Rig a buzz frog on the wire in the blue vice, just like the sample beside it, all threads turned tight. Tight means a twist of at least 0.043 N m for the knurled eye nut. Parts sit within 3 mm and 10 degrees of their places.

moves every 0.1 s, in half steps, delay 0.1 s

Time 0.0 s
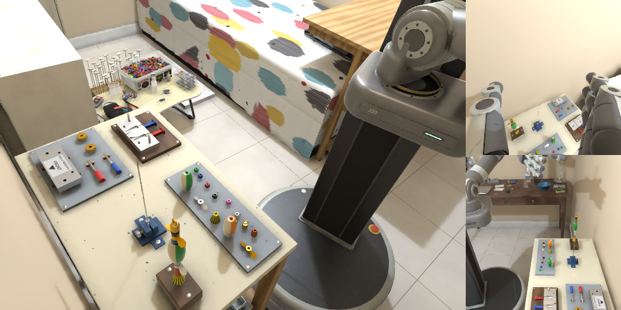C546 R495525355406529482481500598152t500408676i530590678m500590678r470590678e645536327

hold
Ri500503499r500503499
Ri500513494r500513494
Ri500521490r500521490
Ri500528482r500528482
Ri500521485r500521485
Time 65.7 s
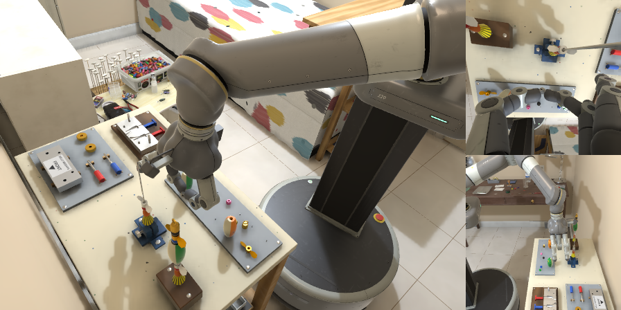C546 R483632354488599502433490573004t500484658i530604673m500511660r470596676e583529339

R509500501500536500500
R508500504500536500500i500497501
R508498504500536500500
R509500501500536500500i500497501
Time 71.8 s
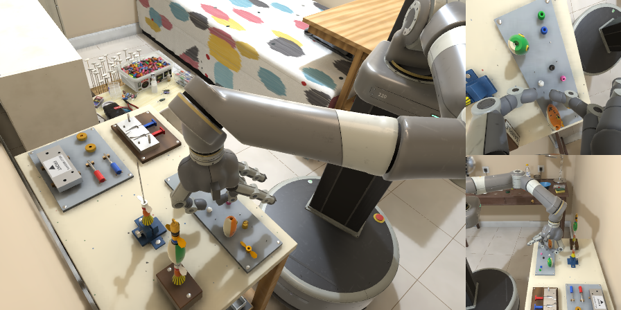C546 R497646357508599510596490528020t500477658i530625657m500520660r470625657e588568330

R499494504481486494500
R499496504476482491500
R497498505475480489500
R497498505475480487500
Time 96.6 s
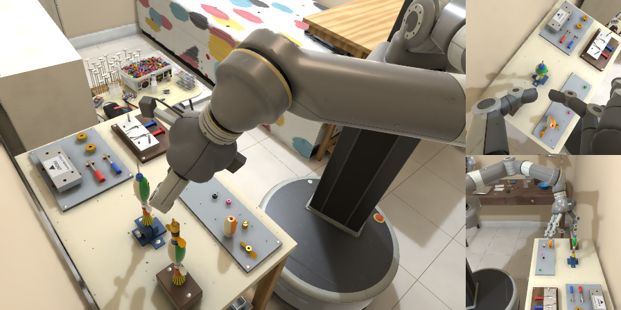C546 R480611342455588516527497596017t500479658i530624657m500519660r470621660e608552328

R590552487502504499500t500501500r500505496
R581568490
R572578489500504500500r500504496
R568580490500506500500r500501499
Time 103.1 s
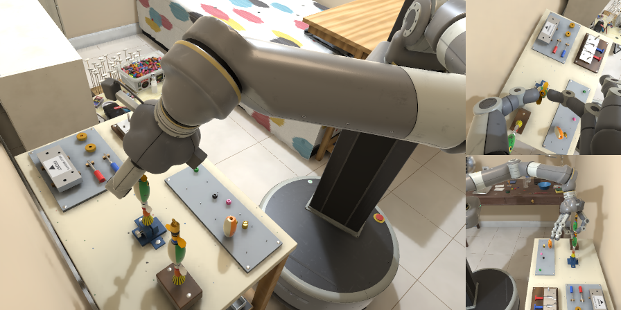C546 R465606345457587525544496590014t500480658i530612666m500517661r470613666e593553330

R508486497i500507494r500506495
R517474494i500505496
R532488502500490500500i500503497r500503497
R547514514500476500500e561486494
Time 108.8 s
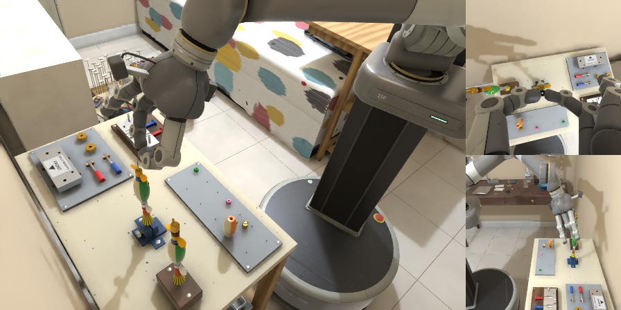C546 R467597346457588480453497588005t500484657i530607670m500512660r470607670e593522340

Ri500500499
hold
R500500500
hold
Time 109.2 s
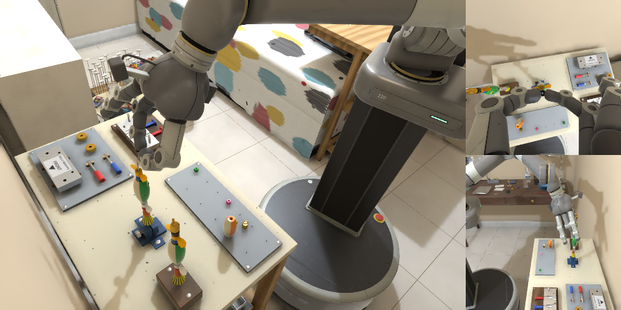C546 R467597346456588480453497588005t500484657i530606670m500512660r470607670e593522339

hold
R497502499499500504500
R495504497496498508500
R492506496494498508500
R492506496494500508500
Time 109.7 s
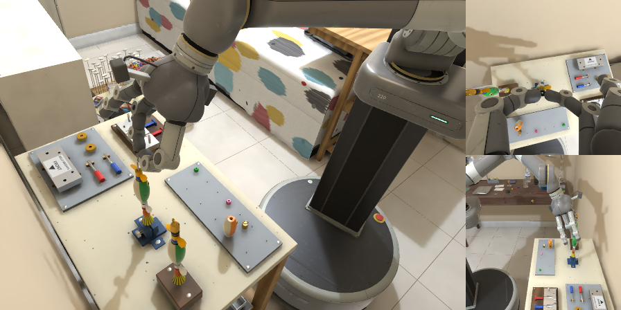C546 R466598345454586478452497588005t500484657i530606670m500512660r470607670e593522339

R497506497
R499506498
R500508500
R500512500
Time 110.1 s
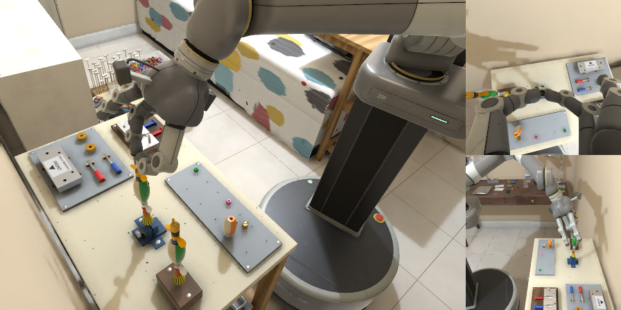C546 R465599345451584476453497588005t500484657i530607669m500512660r470607670e594523339

R500514500
R500518500t500501499m500498499
R500518500t500501500m500499500e497514492
R500514500t500499500m500501500e497516492
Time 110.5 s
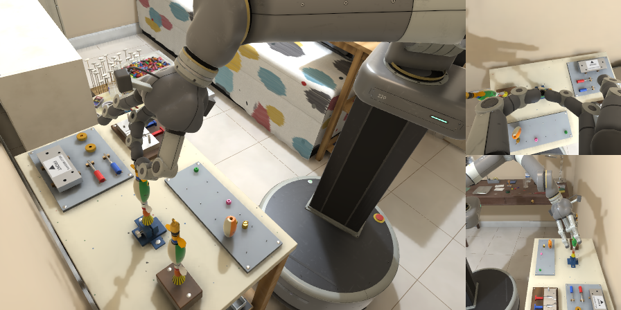C546 R465603345451584476453497588005t500484657i530607669m500512660r470607670e593524338

R500508500t500498500m500502500e499506498
Rt500496500m500504500
Rt500495500i500505497m500507500r500505497
Ri500510494r500511492
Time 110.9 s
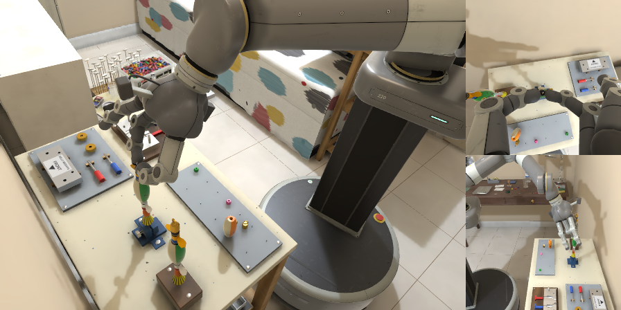C546 R465605345451584476453497588008t500482657i530607669m500514660r470607670e593526337

Ri500514491r500514490
R503498503i500512491m500502500r500512491
R516492510i500508493r500508494
R533482518i500505496r500505496
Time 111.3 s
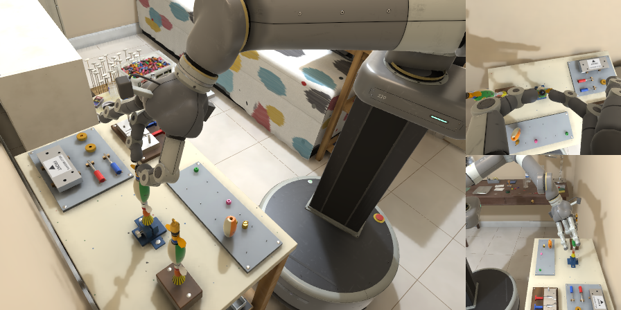C546 R465604345451584476453497588018t500478657i530619662m500519660r470620661e593526337

R553472527
R568470532i500502499
R582486524e571474506
R590504512501496497500e577484504
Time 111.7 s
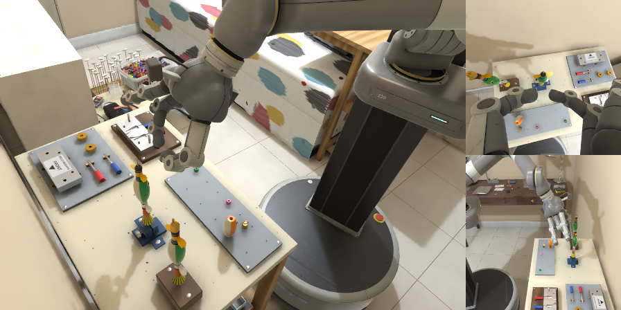C546 R476599350451584476453497588019t500478657i530625657m500520660r470625657e603519339

R587520501503478497500
R573528499504458494500
R546526500507442489500
R525520498509432489500
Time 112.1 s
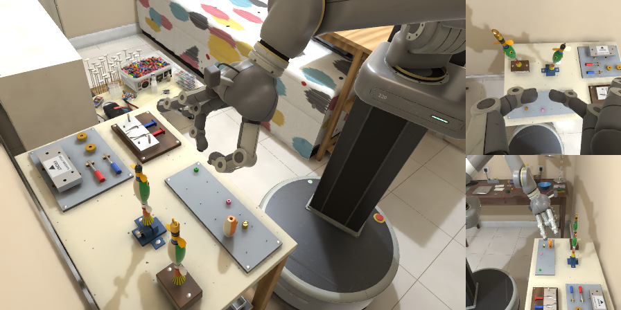C546 R495602351456585470439496579019t500478657i530624658m500520660r470625657e614511343

R514516498508430491500
R512514498508430493500e420464543
R512514498511430494500
R512516498513430496500
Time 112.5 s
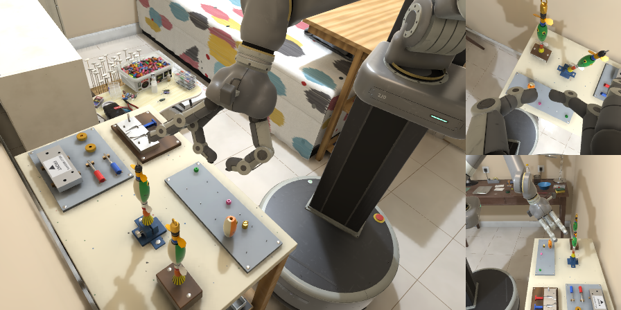C546 R500607351481589459407497537019t500478657i530624658m500520660r470625657e597499354

R513514500512430498500
R513514500512430498500e453500518
R512514498513430500500e463506508
R513516496511432503500e472506505
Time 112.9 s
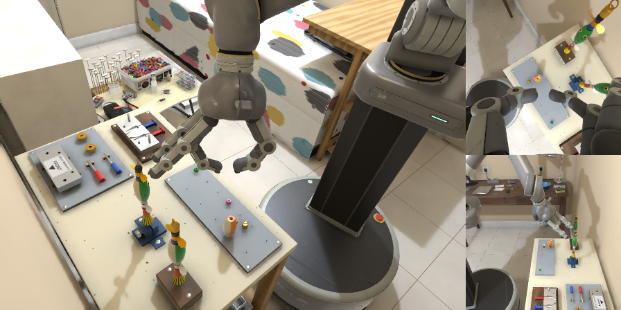C546 R504610351504593464402498483019t500478657i530624658m500520660r470625657e586497360

R514516498510432505500e480504504
R515516499510430505500e486504502
R514514498509430508500e494504500
R514514498507432508500
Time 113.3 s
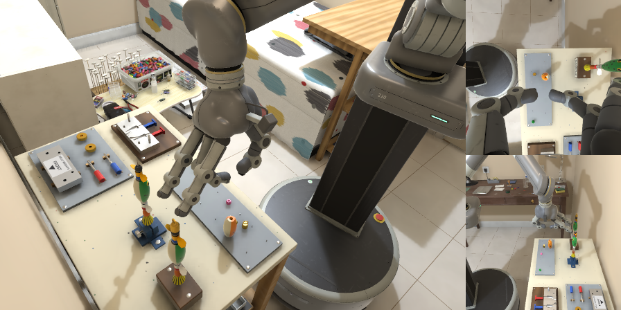C546 R507614350517596478425498434019t500478657i530624658m500520660r470625657e581498361

R516514497508432510500
R514514498506432511500
R515516499504430511500e515494499
R515516499504432511500
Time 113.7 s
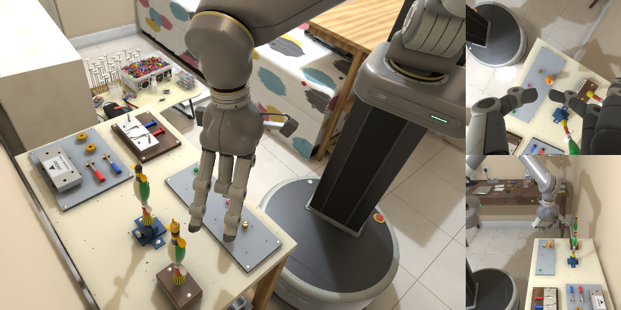C546 R510617350518598493470498405019t500478657i530624658m500520660r470625657e582497362

R516516497502432512500
R515514499500432513500
R515514501497430511500
R515518499496432512500e510480518
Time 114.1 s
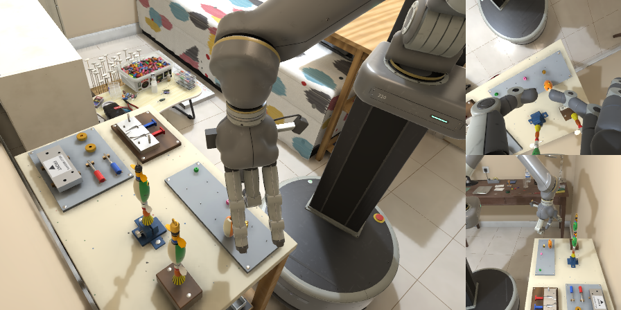C546 R513621350510599502523499403019t500478657i530624658m500520660r470625657e585494364

R515534499495434510500e502488512
R515552499494438508500e488498508
R508574499496458506500
R503586501499482503500
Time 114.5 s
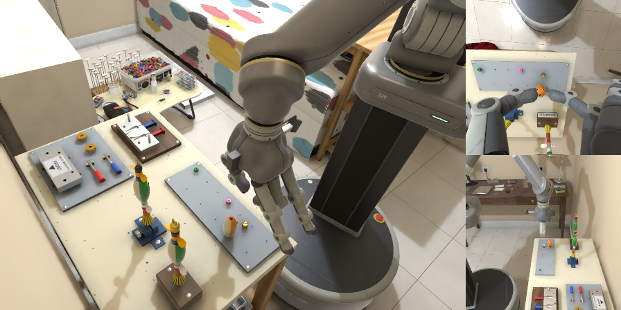C546 R516629350502600501569499427019t500478657i530624658m500520660r470625657e585491367

R500574500499494503500
R500550500
R501526502
R500512500
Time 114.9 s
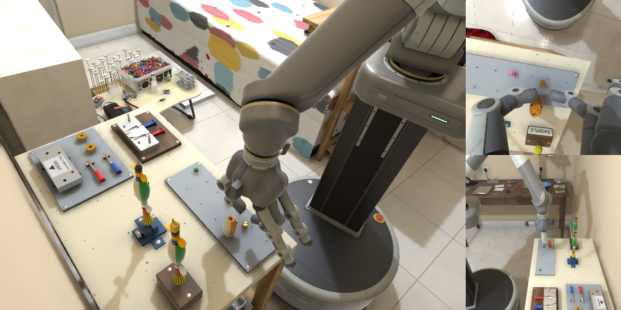C546 R517644350500600500575500434019t500478657i530624658m500520660r470625657e577498363

hold
hold
hold
hold
R500514500
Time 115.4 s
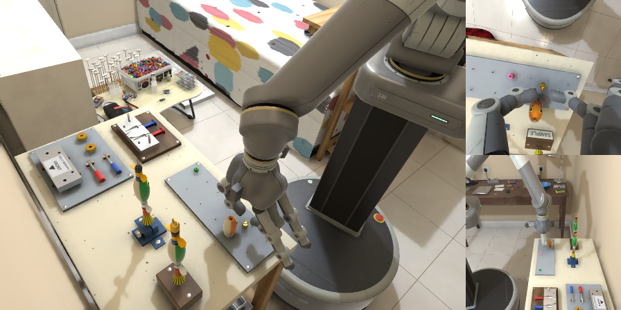C546 R517646350500600500575500434019t500478657i530624658m500520660r470625657e576499362

R500528500
R498536501
R499532498t500504501m500495500e487522485
R500522500500500500500t500505501
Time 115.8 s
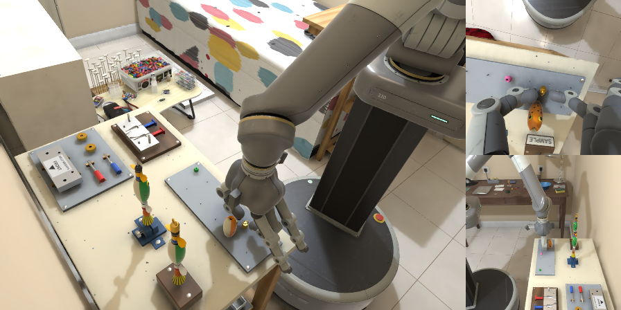C546 R516651350500600500575500434019t500478657i530624658m500520660r470625657e574502361

R500510500t500505500m500495500
R501504502t500504500m500495500
Rt500499500m500499500
Rt500501499i500499500m500495498r500499501
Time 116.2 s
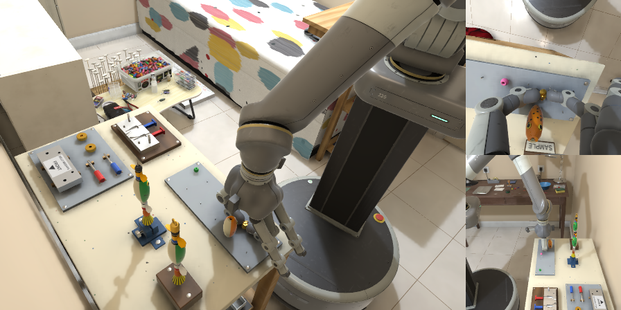C546 R516654350500600500575500434010t500482658i530624658m500515660r470625657e573504359

Rt500503497i500496504m500492495r500495505
Rt500506496i500492507m500489494r500492506
R500498500t500505497i500492507r500492507
R502492499t500506498i500491507m500490496r500492506
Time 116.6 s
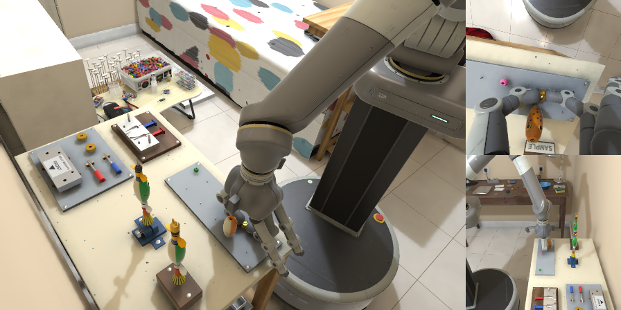C546 R516654350500600500575500434008t500482657i530619662m500513659r470620661e573504359

R500486500i500493505r500492506
R501478502i500495503r500492506
R498460501i500497502r500497502
R495440497500502500500i500496502m500490495
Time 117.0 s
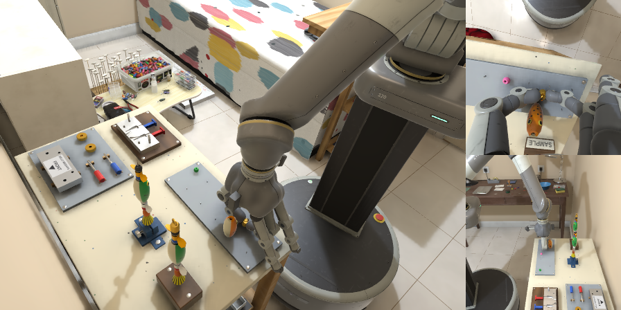C546 R517651350500600500575500433007t500483657i530609669m500513659r470608670e574502360

R487422498500508500500i500495503
R474410498500514500500r500499501e533468518
R461406496501520497500i500495503r500497502e528478514
R454408494501524497500e517484513
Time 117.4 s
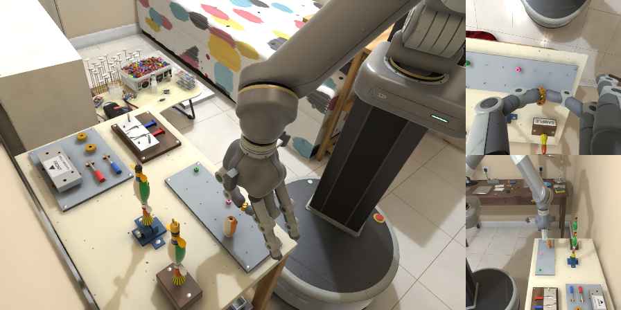C546 R513635350499600499571500429007t500483657i530605672m500513659r470608670e581494365

R450410495502526499500r500499500e510486511
R452410495502524499500e505490509
R452412495500524500500r500499500e501494508
R449414494500526500500r500496502
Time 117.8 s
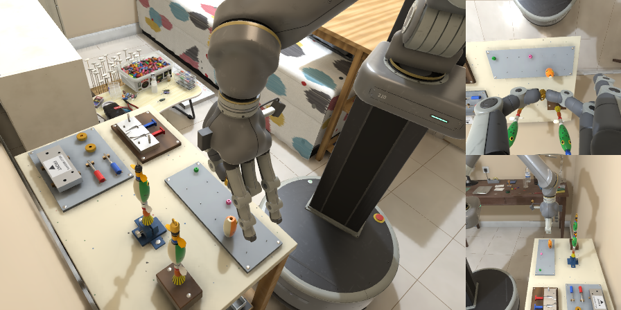C546 R503614349500600500556500417007t500483657i530601674m500513659r470605672e583491368

R446418495500528500500r500494503
R439428495500530500500
R436454492500532500500r500495502
R432480493502534499500r500495502
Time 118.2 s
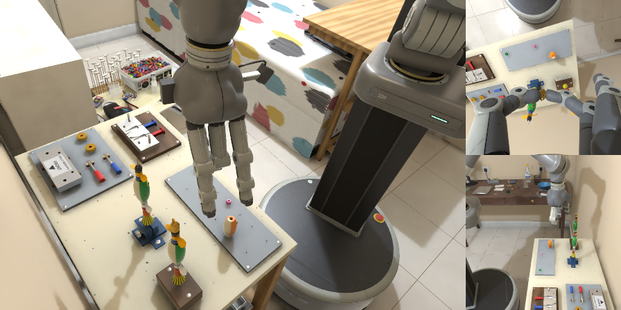C546 R491596347500600499538499407007t500483657i530601674m500513659r470601674e581491369

R432502493500534500500
R432514493500534500500r500497501e449554473
R435516494500534500500
R439518493498532501500
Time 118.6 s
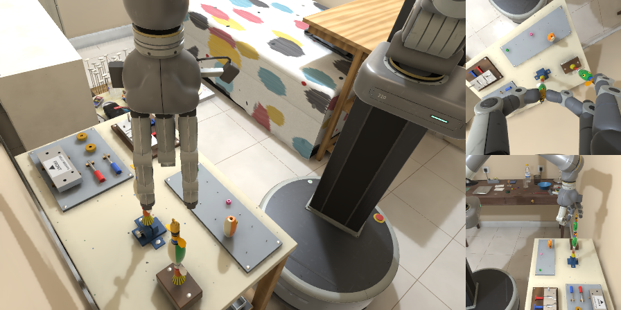C546 R476594346500600500512500401007t500483657i530601674m500513659r470596675e570501364

R452512495499524503500
R468508498499516503500
R482506497498508501500
R492506501500504500500
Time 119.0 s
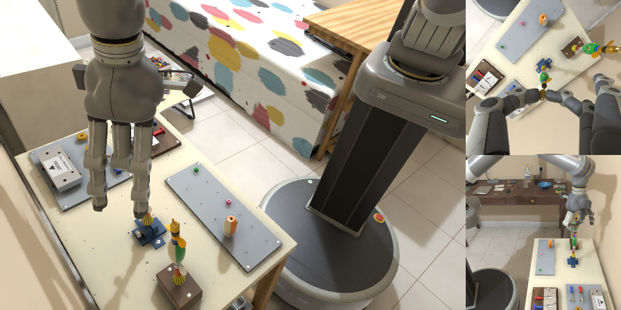C546 R466597345500600500492500400007t500483657i530601674m500513659r470595676e561510362

R498504501
R500504500
hold
R500502500
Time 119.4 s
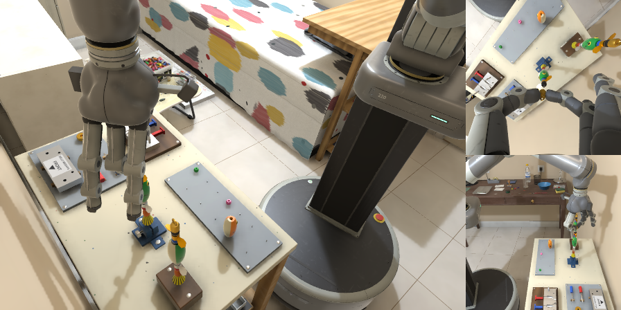C546 R465598345500600500490500400007t500483657i530601674m500513659r470595676e560511362

hold
hold
R504504499500498500500
R508510497500494500500
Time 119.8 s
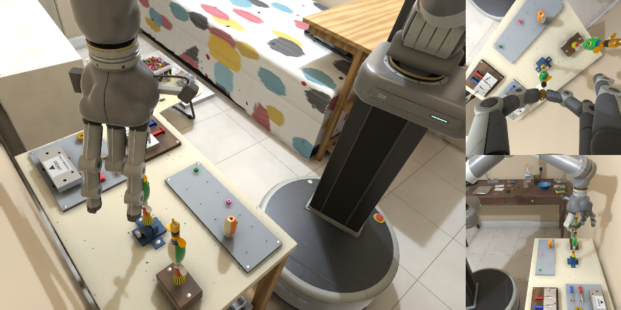C546 R465599345500600500491500400007t500483657i530601674m500513659r470595676e560511362

R505508496
R502506499
R500508500
R500512500
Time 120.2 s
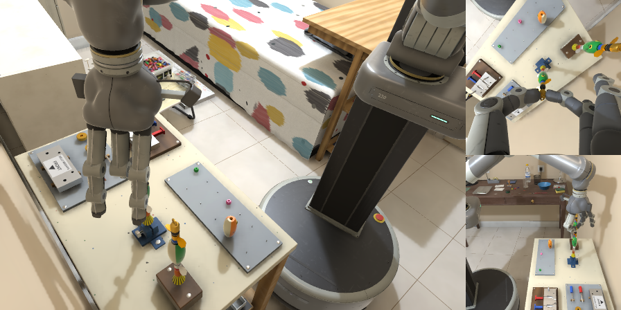C546 R465600344500600500493500400007t500483657i530601674m500513659r470595676e561511362

R500510500
hold
hold
R500502500500548500500e507516483
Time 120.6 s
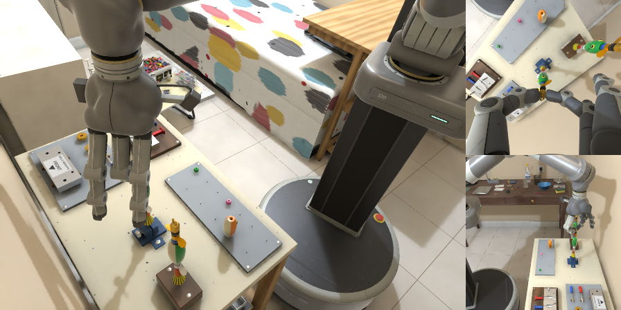C546 R465602344500600500493500400007t500483657i530601674m500513659r470595676e560512361

R500502500500594500500
R498502501500608500500
R499502503500610500500e510536467
R499502503500610500500
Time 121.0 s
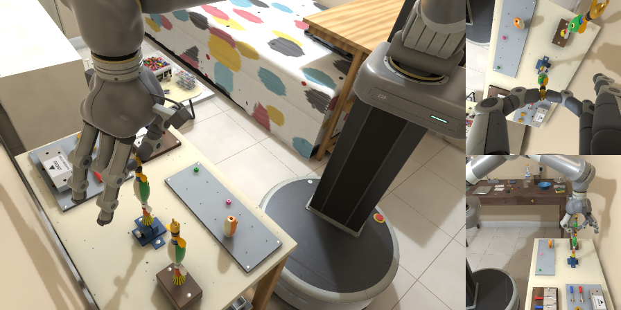C546 R465602344500600500441500419007t500483657i530601674m500513659r470595676e562516357

R501502502500610500500
R501502504500608500500e506540473
R499502504500608500500
R501502504500610500500
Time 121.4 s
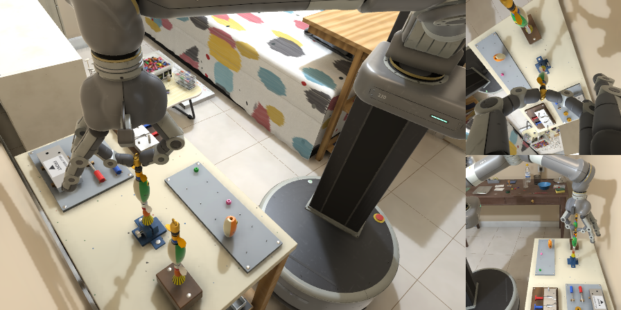C546 R465602345500600500401500490007t500483657i530601674m500513659r470595676e563524350

R501502504500610500500e501546477
R501502504499610498500
R501502504500610500500e500548481
R501502504500610500500
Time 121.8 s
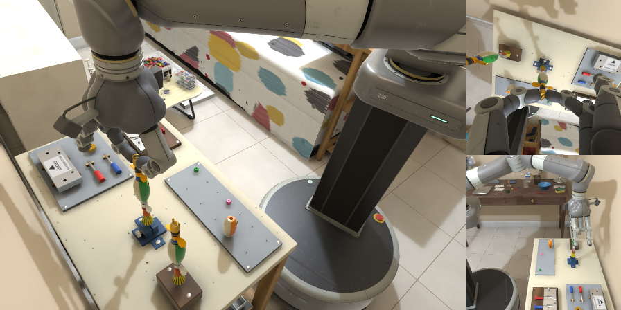C546 R465602345500600500426500568007t500483657i530601674m500513659r470595676e564534346

R503502503500608500500e499548485
R503502503500608500500
R503502501500610500500e497550491
R503502501498610501500
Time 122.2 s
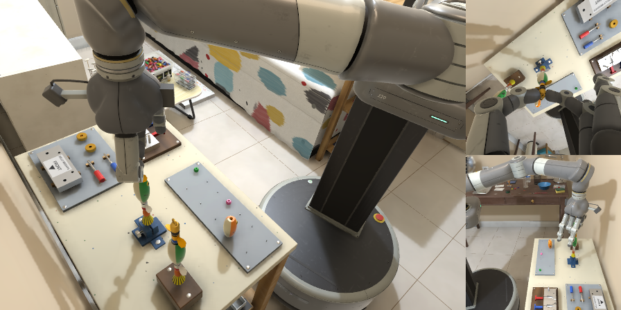C546 R465602345500600500501500600007t500482657i530601674m500513659r470595676e564544342

R503502501498610501500e492554494
R503502501499610498500
R503502501499608498500
R503502501500610500500e491554503
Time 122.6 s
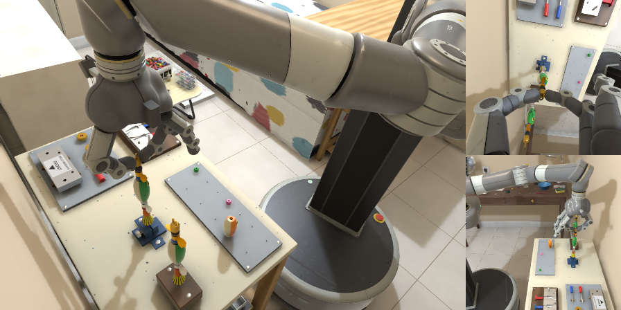C546 R466602345500600500576500566007t500482657i530601674m500512659r470595676e562555342

R502502499500610500500
R500502500500610500500
R500502500498608501500
R500502500500608500500e482548514
